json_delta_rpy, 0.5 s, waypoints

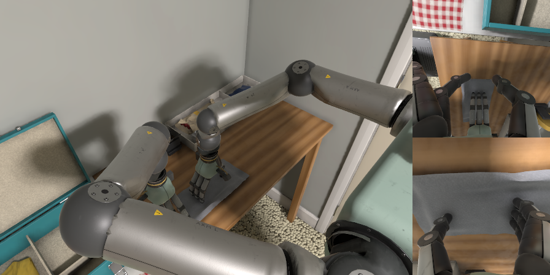R 573 1 18, -1 0 -100, -5 100 0, 112, tips 0 -66 145, 23 65 147, 0 64 146, -23 64 146. L 560 219 120, 6 -1 -100, 100 1 6, 39, tips 0 30 145, 23 -102 130, 0 -27 146, -23 -103 129. Base. Camera 96 459 886, 53 -49 -69, -70 -71 -3

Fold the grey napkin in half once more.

{"right": {"position": {"x": -0.8, "y": -12.7, "z": -0.1}, "rotation": {"roll": -0.1, "pitch": 0.2, "yaw": 13.2}, "thumb": {"thumb_x": 0.0, "thumb_y": 0.0, "thumb_z": -1.0}, "index": {"index_x": 0.0, "index_y": -1.0, "index_z": -1.0}, "middle": {"middle_x": 0.0, "middle_y": 0.1, "middle_z": -0.1}, "ring": {"ring_x": 0.0, "ring_y": 0.1, "ring_z": -0.1}}, "left": {"position": {"x": 0.0, "y": -0.1, "z": 0.0}, "thumb": {"thumb_x": 0.0, "thumb_y": 0.2, "thumb_z": -0.1}, "index": {"index_x": 0.0, "index_y": 0.2, "index_z": -0.3}, "middle": {"middle_x": 0.0, "middle_y": 0.5, "middle_z": -0.1}, "ring": {"ring_x": 0.0, "ring_y": -0.3, "ring_z": -0.3}}, "base": {"forward": 0.0, "left": -0.3, "turn_left": 0.0}}
